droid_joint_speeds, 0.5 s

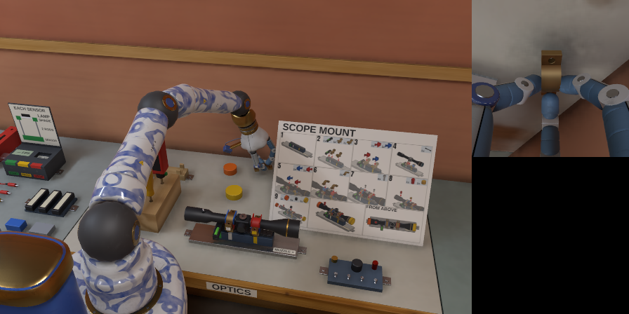R joints -7 73 -42 56 31 49 -18, 704 -189 43, 15 -30 -94, 98 -6 18, 13, tips 0 -17 146, 14 10 146, -8 5 143. Torso joints 576. Base. Camera -491 -384 915, 80 19 -57, 22 -98 -3

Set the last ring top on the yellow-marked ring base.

[-0.38, -0.03, -0.30, 0.17, 0.04, 0.44, 1.16, 1.00, 0.000, 0.000, 0.000, 0.000, 0.000, 0.000, 0.000, 0.000, 0.000, 0.001, 0.000, 0.000, 0.000]
